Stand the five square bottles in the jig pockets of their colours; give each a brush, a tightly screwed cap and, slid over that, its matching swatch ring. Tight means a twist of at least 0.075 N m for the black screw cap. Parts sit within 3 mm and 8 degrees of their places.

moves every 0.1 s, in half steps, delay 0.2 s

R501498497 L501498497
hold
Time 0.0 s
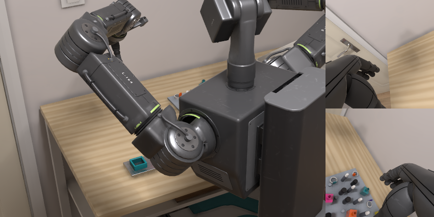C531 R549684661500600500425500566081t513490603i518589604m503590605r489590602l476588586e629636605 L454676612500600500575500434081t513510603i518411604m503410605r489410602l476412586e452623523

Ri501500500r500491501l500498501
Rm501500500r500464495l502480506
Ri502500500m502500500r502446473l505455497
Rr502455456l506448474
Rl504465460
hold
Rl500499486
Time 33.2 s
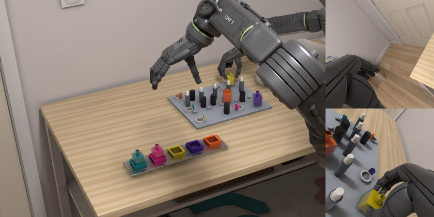C531 R554738706500600500400500498029t513518604i520559606m505560605r491533555l482533550e635671669 L503648525500600500600500502081t513510603i518411604m503410605r489410602l476412586e553609454

Rt500505499i499496499m500499500
Rt501511498i499493498m500498499r500501498l500500498
R502486499t501515497i499492498m500497498r500500497
R502466499t501513497m500496498l501500498
R501434497r500500498l501500498
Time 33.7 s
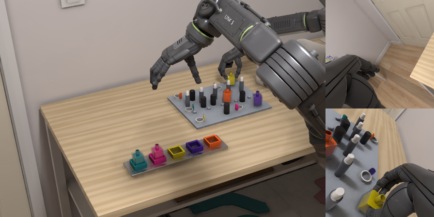C531 R555738706500600500400500498027t513518604i520558605m505559605r491534554l482533549e635671669 L503648525500600500600500502081t513510603i518411604m503410605r489410602l476412586e553609454

R498400492m500495499r500500498
R489394470500496500500i499492498r500500498l500500498
R470414432500492500500
R456446396500488500500r500500498l500500498
R445470374500488500500
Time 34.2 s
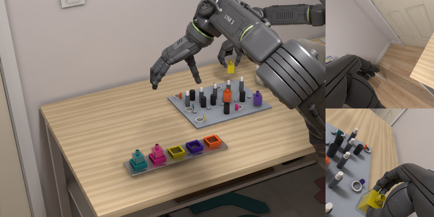C531 R553724704500600500400500498027t512519604i520557605m506559605r492533551l482533546e638668668 L503648525500600500600500502081t513510603i518411604m503410605r489410602l476412586e553609454

R441484368500486500500e482496504
R440492363500486500500r500501498l500501498e473498505
R440494363500484500500e459498506
R440498363498486501500
R441496365498486501500
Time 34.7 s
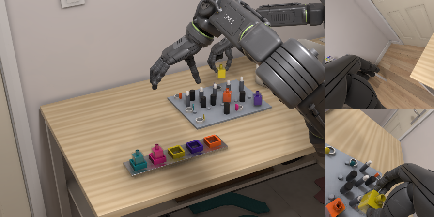C531 R542719680500600501401500489027t512519604i520557605m506559605r492534549l482534544e637667669 L503648525500600500600500502081t513510603i518411604m503410605r489410602l476412586e553609454

R440496363498486501500
R440496363500484500500t502512497r500501499l500501499
R440498363500484500500
R440498366498486501500e411502493
R440496366498486501500
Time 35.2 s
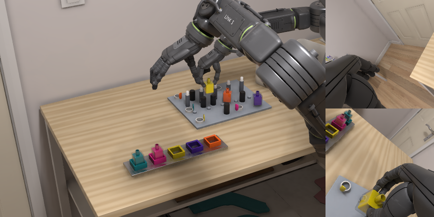C531 R529718653500600500402500479027t513519604i520557605m506558605r492535548l482535543e626668669 L503648525500600500600500502081t513510603i518411604m503410605r489410602l476412586e553609454

R441496365498486501500
R441496365500486500500
R441498365500486500500
R441498365501486502500e391508459
R441502365499486503500e391504452
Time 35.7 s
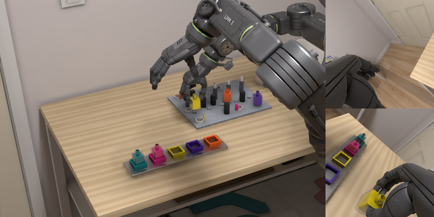C531 R516718626501600500405501469027t513519604i520557605m506558605r492535547l481535543e607669667 L503648525500600500600500502081t513510603i518411604m503410605r489410602l476412586e553609454

R441506365499486503500
R448522380498486501500
R458544404
R473560437500492500500
R486562466
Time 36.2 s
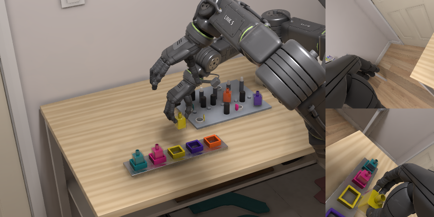C531 R504720600500600500408500460027t513519604i520557605m506558605r492535547l481535543e585670658 L503648525500600500600500502081t513510603i518411604m503410605r489410602l476412586e553609454

R497548488
R502528496499500503500
hold
R503502501
hold
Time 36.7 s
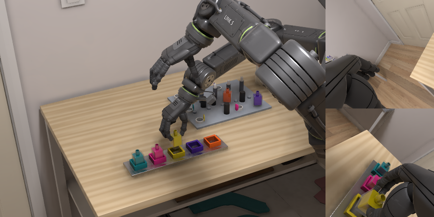C531 R501730594500600500409500458027t513519604i520557605m506558605r492535547l481535543e579676652 L503648525500600500600500502081t513510603i518411604m503410605r489410602l476412586e553609454

hold
hold
hold
R503498501
R504498502
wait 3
R500506500500502500500
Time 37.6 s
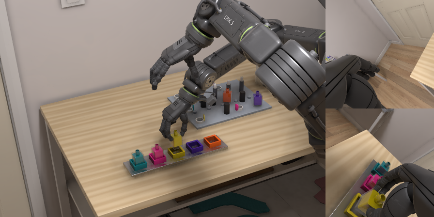C531 R501730595500600500409500458027t513519604i520557605m506558605r492535547l481535543e580676653 L503648525500600500600500502081t513510603i518411604m503410605r489410602l476412586e553609454

R500512500500504500500
R500518500
R500522500500504500500
R502524499
R502524499
R502522499
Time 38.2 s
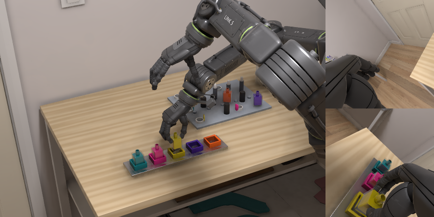C531 R501733595500600500409500460027t513519604i520557605m506558605r492535547l481535543e579678652 L503648525500600500600500502081t513510603i518411604m503410605r489410602l476412586e553609454

R502520499
R502514499e499502498
R503508501
R503502501
hold
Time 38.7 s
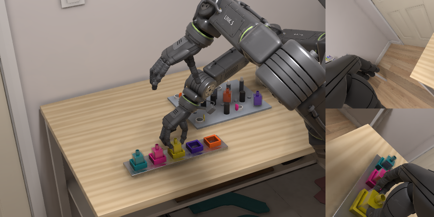C531 R501738595500600500408500460027t513519604i520557605m506558605r492535547l481535543e579680651 L503648525500600500600500502081t513510603i518411604m503410605r489410602l476412586e553609454

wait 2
Rt501509499i500495499m499496499r500501500
R503498501t500503500i500498500m500499500
Rt500499500i500501500m500501500r500499500
R502496499t500499500i500501500r500499500
R502492499t500498500i500502500m500502500
R502484499t500498500i500503500m500503500
R502468499t500496500i500504500m500504500
R508454505t500498500i500505500m500504500r500500502l500500501
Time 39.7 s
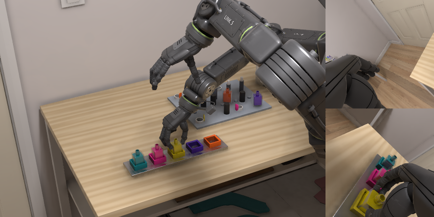C531 R501738595500600500408500460031t513516604i520559606m506560605r492535547l481535542e579680651 L503648525500600500600500502081t513510603i518411604m503410605r489410602l476412586e553609454

R528446527500504500500r500499503l501498504
R554448554500506500500r500499506l500499503
R581460579500510500500l501498505
R595472595500512500500e609476565
R602484599500514500500i499500500r500500502l500499503e621478560
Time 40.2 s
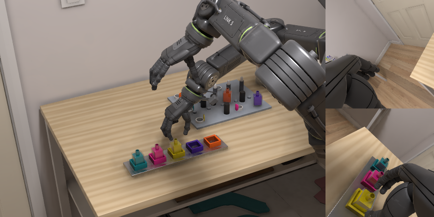C531 R504730598500600500408500462038t513514604i521565606m506564605r492534550l482534545e583676655 L503648525500600500600500502081t513510603i518411604m503410605r489410602l476412586e553609454

R603490601500514500500r500500502e627478551
R603494601499514498500l500500501
R603494601501514497500l500500501
R604494603501514497500
R604494603501514497500
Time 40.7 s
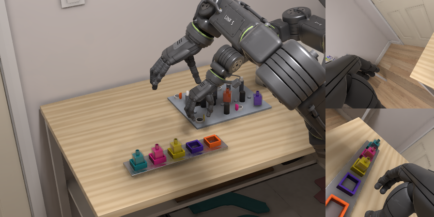C531 R523726617499600500405499470038t513514604i520565606m506565605r492534555l482533549e607672667 L503648525500600500600500502081t513510603i518411604m503410605r489410602l476412586e553609454

R604492603499514498500
R603492601500514500500
R603492601500514500500
R603494601502514499500
R603496601502514499500
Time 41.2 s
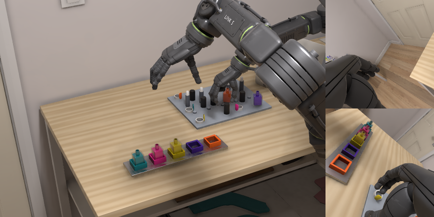C531 R544725638499600500402499480038t513514604i520565606m506565605r492534555l482533550e636668669 L503648525500600500600500502081t513510603i518411604m503410605r489410602l476412586e553609454

R602500602501514497500
R596504596500514500500e591486461
R587512585500512500500
R567516564500510500500
R548520544
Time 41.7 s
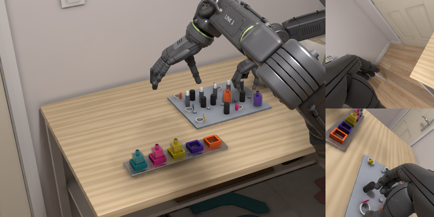C531 R565724658500600500401499489038t513514604i520565606m506565605r492534555l482533550e660663661 L503648525500600500600500502081t513510603i518411604m503410605r489410602l476412586e553609454

R526514524
hold
hold
hold
hold
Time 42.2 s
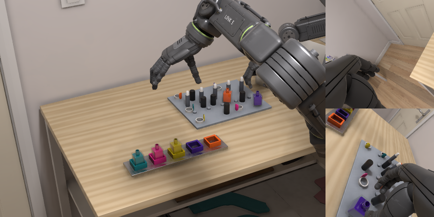C531 R574727667499600500400499494038t513514604i520565606m506565605r492534555l482533550e667663658 L503648525500600500600500502081t513510603i518411604m503410605r489410602l476412586e553609454

hold
hold
hold
R500498496
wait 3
R501510497
R502522496
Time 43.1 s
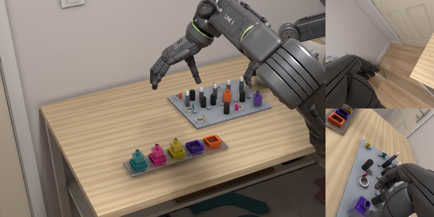C531 R574727667500600500400500494038t513514604i520565606m506565605r492534555l482533550e667663658 L503648525500600500600500502081t513510603i518411604m503410605r489410602l476412586e553609454

R502536496500498500500
R501542497
R501540497
R502534499
R502524499
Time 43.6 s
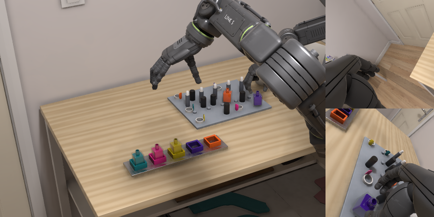C531 R574733667500600500400500493038t513514604i520565606m506565605r492534555l482533550e666663658 L503648525500600500600500502081t513510603i518411604m503410605r489410602l476412586e553609454

R502516499t500503500i500496500m500497500
R501510497t500505500i500494500m500495500
R501506497i500494500
Rt500504500i500494500m500495500
R502500499t500501500i500494500m500495500
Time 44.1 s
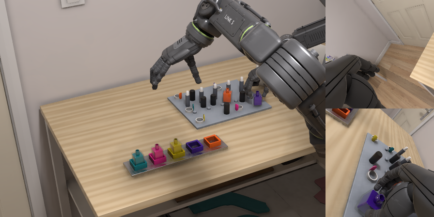C531 R574738667500600500400500493032t513517604i520561606m506561605r492534555l482533550e664663660 L503648525500600500600500502081t513510603i518411604m503410605r489410602l476412586e553609454

Rt500499500i500499499m500495500
Rt500504499i500497499m500499499
Rt501510498i500496499m500498499r500500499l501500499
Rt501515497i499494499m499497498r500500497l501500498
Rt501513497i499493498
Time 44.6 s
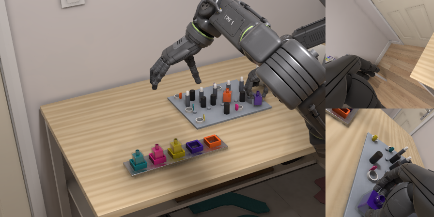C531 R574738667500600500400500493029t513517604i520558605m506558605r492534555l482533550e664663660 L503648525500600500600500502081t513510603i518411604m503410605r489410602l476412586e553609454

R502496499i499492498m499494498l501500498
R502478499r500500498l501500498
R499454494r500500498
R484432477500498500500r500500498l500500498
R464422456500494500500
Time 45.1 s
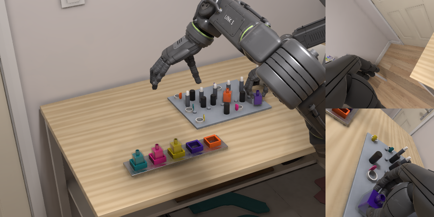C531 R574737667500600500400500493027t513519604i520558605m505558605r492534552l483533547e664663659 L503648525500600500600500502081t513510603i518411604m503410605r489410602l476412586e553609454

R440434429500490500500r500500498l500500498
R421454408500486500500
R410474393500484500500
R405486387500482500500m500495499r499501499l500501499
R404490385501482502500
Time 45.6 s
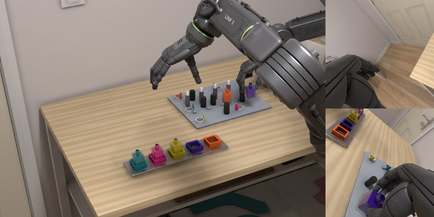C531 R564725656500600500401500487027t513519604i520558605m505558605r492533549l483533544e661663661 L503648525500600500600500502081t513510603i518411604m503410605r489410602l476412586e553609454

R404492385501482502500
R403492383499482503500e362518523
R403492383498482501500m500495498r500501499l500501499
R404492385500482500500
R404494385501482502500
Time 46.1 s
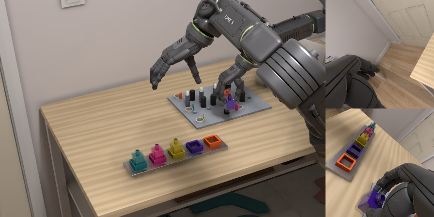C531 R544723633500600500403500475027t513519604i520558605m505558605r491534548l482534544e637668669 L503648525500600500600500502081t513510603i518411604m503410605r489410602l476412586e553609454

R404496385501482502500
R405502387499482503500
R412514394498484501500
R425528407498486501500e389522455
R450538437e425520466
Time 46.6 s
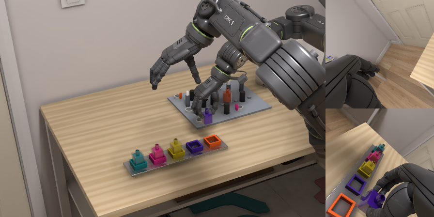C531 R524723611500600500407500463027t513519604i520558605m505558605r492535547l482535543e607671667 L503648525500600500600500502081t513510603i518411604m503410605r489410602l476412586e553609454

R475542466
R493532488
R500518500
hold
hold
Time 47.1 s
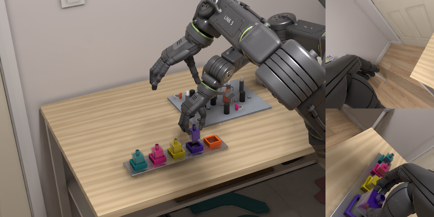C531 R515730601500600500409500458027t513519604i520558605m505558605r492535547l482535543e592675661 L503648525500600500600500502081t513510603i518411604m503410605r489410602l476412586e553609454

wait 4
R503498501
hold
R503498501
hold
hold
R503506501
R502512499500498500500
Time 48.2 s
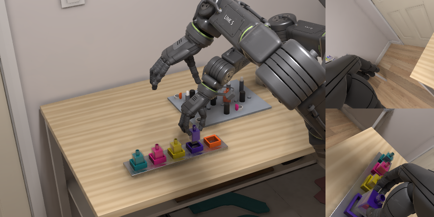C531 R516730601500600500409500458027t513519604i520558605m505558605r492535547l482535543e592675661 L503648525500600500600500502081t513510603i518411604m503410605r489410602l476412586e553609454

R502520499
R502522499
R502522499
R502522499
R502522499
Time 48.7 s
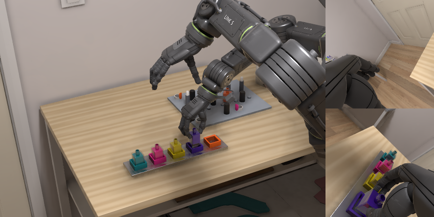C531 R516734601500600500409500458027t513519604i520558605m505558605r492535547l482535543e592677661 L503648525500600500600500502081t513510603i518411604m503410605r489410602l476412586e553609454

R502522499
R502516499
hold
hold
hold
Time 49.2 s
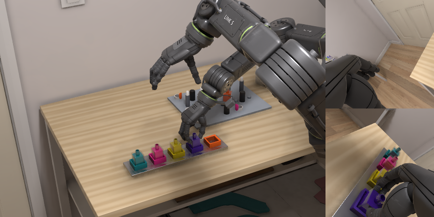C531 R516738601500600500409500457027t513519604i520558605m505558605r492535547l482535543e592679660 L503648525500600500600500502081t513510603i518411604m503410605r489410602l476412586e553609454

Rt500506499i499496499m500497499
R503498501t500499500i500499500m500499500
Ri500501500m500501500
R503496501t500499500i500502500m500502500
R502492499t500498500i500503500m500503500
R502484499t500497500i500503500m500503500
R502468499t500497500i500503500m500503500
R505452504501498502500t500499500i500504500m500503500r500499503l500500502
